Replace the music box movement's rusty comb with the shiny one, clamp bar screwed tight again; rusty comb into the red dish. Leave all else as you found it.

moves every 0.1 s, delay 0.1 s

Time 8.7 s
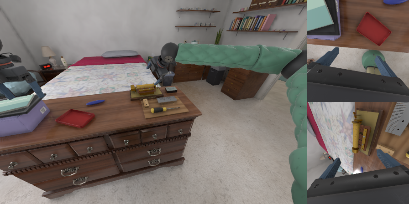C537 R499569411461577551543564436110e640530343 L362565343500600500600500510110e307538234 E494535

R523517472479513492500
R522514471480512492500
R520511472482510492500
R518508474484508492500e497500502
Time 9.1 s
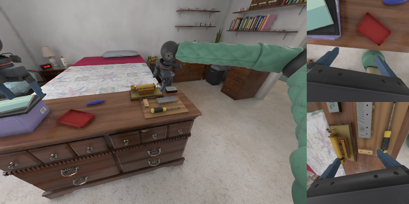C537 R508576399479593530534536413110e639529343 L362566343500600500600500510110e307538234 E494535

R517505475486507492500e496502503
R515504477487506493500
R513502479489505494500
R511501483491504494500
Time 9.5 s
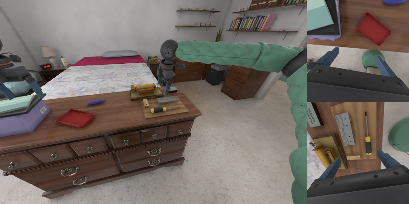C537 R515578388492599512527513405110e639529343 L362565343500600500600500510110e307538234 E494535

R510500485492504495500
R508500489494503496500
R506499492496502497500
R504499495
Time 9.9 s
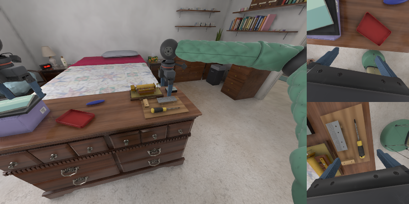C537 R519578383499600501523501403110e639528343 L362565343500600500600500510110e307538234 E494535

R502500497499500500500
hold
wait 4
R502500498
hold
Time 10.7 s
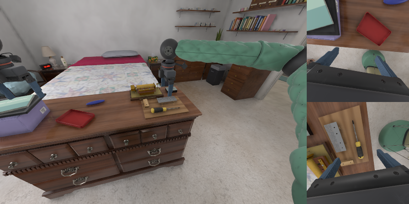C537 R519578382500600500523500403110e639528343 L362565343500600500600500510110e307538234 E494535

hold
hold
R501509500500500500460 L513498504500500498460
R501519500500500500460 L525496510500500496460e503490518
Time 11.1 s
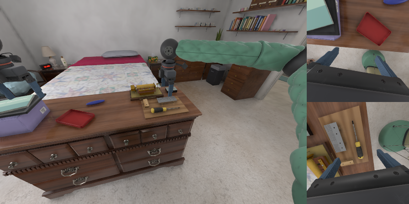C537 R519578382500600500523500403110e639528343 L362565343500600500600500510110e307538234 E494535

R501529500500500500460 L538493517501500495460e506482527
R500535499500500500460 L546493521501500493460e509475531
R501536499501500500467 L551491522501500492473e512470533
R501536499 L553491522501500492500e513472534
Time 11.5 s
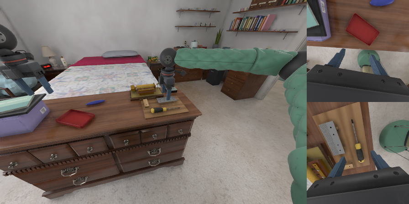C537 R519589382500600500523500403069e639533344 L377563350508600500599492510066e309531243 E494535

R501527499 L553491523502500492500e514474534
R501518499 L551492523501500491500e515476534
R501509499 L551491522501500491500e517477534
L551491522501500491500e518480535
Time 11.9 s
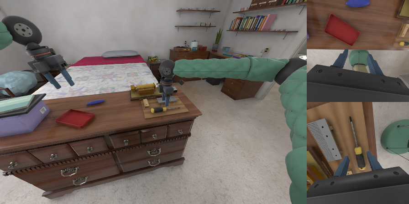C537 R519601382500600500523500403054e639538345 L399560360520598502598480510058e315519258 E494535

L553490523502500491500e519482536
L552491523502500492500e520483536
L551491522501500492500e521485535
L552491523501500491500e522487536
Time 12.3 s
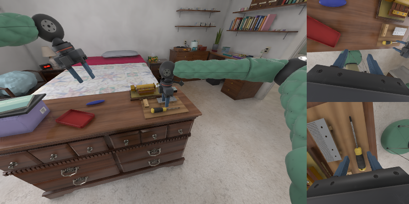C537 R519602382500600500523500403054e639538345 L424555372533595503594467509058e325509276 E494535

L552490523501500491500e523489536
L551491522501500492500e523491535
R500501499 L550491523502499492500e524493534
L551491523502499491500e525495534
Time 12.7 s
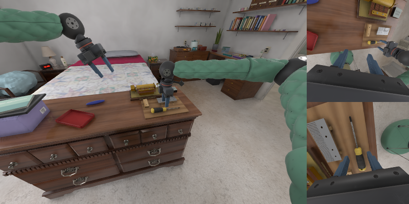C537 R519602382500600500523500403054e639538345 L443552381543590503590457509058e333505287 E494535

L551490522501500491500e526497534
L551490522501500491500e527498535
L550491523502500492500e528499534
L550491523502500492500e529501534
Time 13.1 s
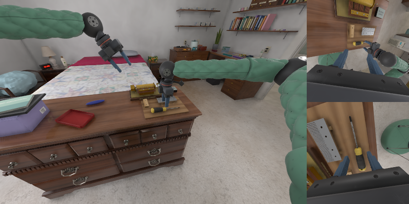C537 R519602382500600500523500403054e639538345 L465548391554584505584446509058e344502302 E494535

L548491522501500492500e529503532
L545491520501499492500e527504529
L536493516501499493500e522506524
L524495510501500495500e516504516
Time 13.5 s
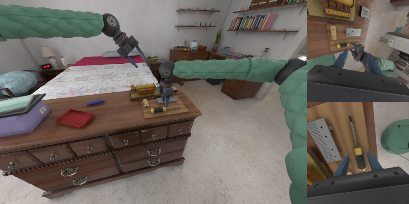C537 R519602382500600500523500403054e639538345 L487544401563577506577437508058e357502315 E494535

L513498505e509503510
L504499501
hold
hold
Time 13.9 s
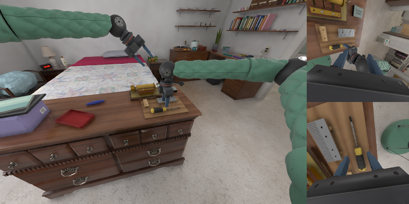C537 R519602382500600500523500403054e639538345 L493543404566575506574433508058e361503319 E494535

hold
hold
hold
R499500499 L499500498
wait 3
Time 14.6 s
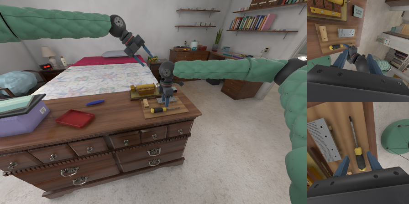C537 R519602382500600500523500403054e639538345 L493543404566575507574433508058e361503319 E494535

R500510499
R501520499500501500500
R501524499 L500500499
R500523499
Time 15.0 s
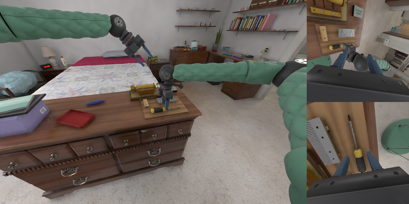C537 R519609382500600500522500402054e639542346 L493543404566575507574433508058e360503319 E494535

R500519499
R500514499
R500508499
hold
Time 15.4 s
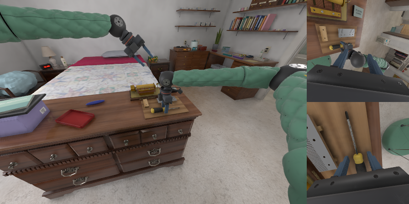C537 R519615382500600500522500402054e639545346 L493543404566575507574433508058e360503319 E494535

hold
R500500499499500500460
R500500499499500500460
R500500499500500500460
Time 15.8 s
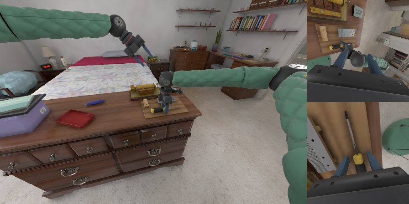C537 R519616382500600499522499402050e639545346 L493543404566575507574433508058e360503319 E494535

R500500499501500500461
hold
hold
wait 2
R500489499
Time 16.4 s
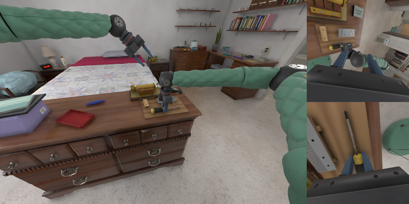C537 R519616381500600500522500402026e639546346 L493543404566575507574433508058e360503319 E494535

R499477500500500501500e501490498
R497466505499501505500e505488495
R495460510498502510500e507491493
R494461514498502514500
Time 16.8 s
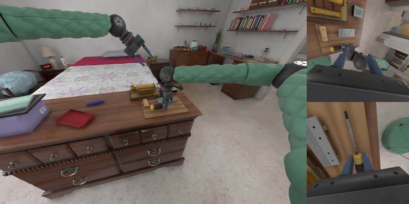C537 R519607382497600500521500402026e640542345 L493542404566575507574433508058e361503319 E494535

R493465516498502516500
R493468518497502517500
R492470518497502517500
R492471518498503517500
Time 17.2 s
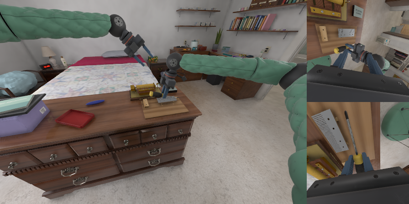C537 R516591390475597496518501402026e645542341 L493542404566575507574433508058e360503319 E494535

R492469518498503517500e506507496
R493469517498502517500e505508497
R493470517497502517500e503511499
R493471517497503517500e503511499
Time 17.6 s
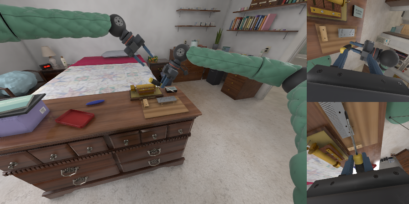C537 R512576399448585494514501401026e648547339 L493542404566575507574433508058e360503319 E494535

R493473516498502516500
R495478512499502512500
R496484508499501508500
R498492503
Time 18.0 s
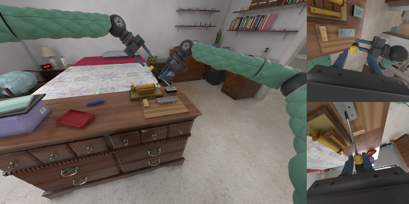C537 R510566405433574493511500401026e649550339 L493542404566575507574433508058e360503319 E494535

R499498500500500501500
hold
hold
hold
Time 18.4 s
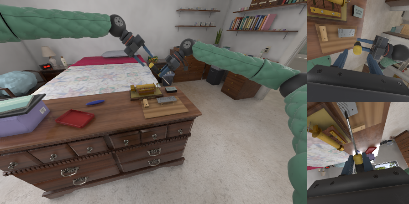C537 R510564406430571493511500401026e649551339 L493542404566575507574433508058e360503319 E494535

hold
L506508500
L514517501
L522526502501500500500
L525529502e516507516
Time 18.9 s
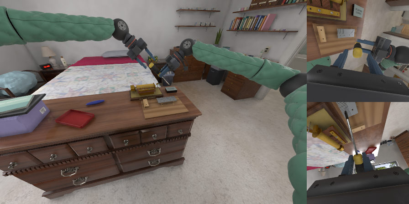C537 R510564406430571493511500401026e649551339 L497547404566575507574433508058e362504321 E494535

L521525501e516505514
L517519501e513505512
L512514501e510506510
L509511500e507505508
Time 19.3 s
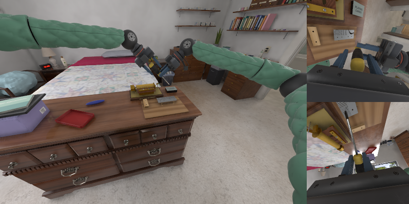C537 R510564406430571493511500401026e649551339 L506557405566575507574433507058e368506326 E494535

L504506499
L501502499
hold
L499500499500500499460
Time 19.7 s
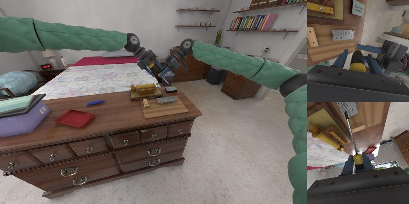C537 R510564406430571493511500401026e649551339 L508560406566575507574433507058e370507328 E494535

L499500499500500499460
L499500499500500500460
L500499499500500500468
hold
